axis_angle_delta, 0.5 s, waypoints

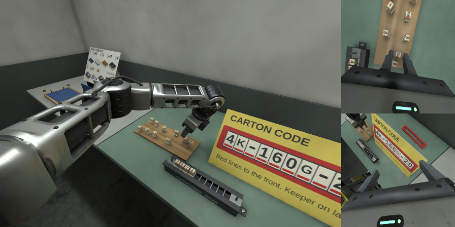R 447 -292 314, 40 47 -79, 77 -64 0, 110. L 545 201 79, 6 40 -91, 99 -15 0, 27. Base. Head 29 34. Camera 118 42 475, 73 40 -55, 48 -88 0

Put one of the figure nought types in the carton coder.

right position: 0.0 0.0 0.0; rotation: -0.11 -0.45 0.89 0.1
left position: 0.3 0.0 -3.6; rotation: 0.17 -0.39 -0.90 0.1
base: 0.0 0.0 0.0
